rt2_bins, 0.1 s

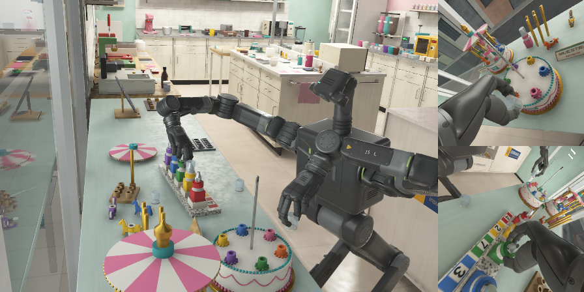R 432 -399 115, 0 0 -100, 5 100 0, 31, tips 13 23 124, 24 69 125, 6 70 125, -10 43 56, -22 42 51. L 437 187 164, 0 0 -100, -100 -6 0, 26, tips 15 -27 124, 24 -67 125, 6 -68 125, -10 -43 56, -22 -41 51. Base. Camera 1182 862 724, -55 -76 -35, -82 57 5

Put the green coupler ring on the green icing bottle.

0 128 128 128 128 128 87 211 128 128 128 128 128 128 128 128 128 128 128 128 128 128 128 128 128 128 128 128 128 226 128 128 128 128 128 128 128 128 128 128 128 128 128 128 128 128 128 128
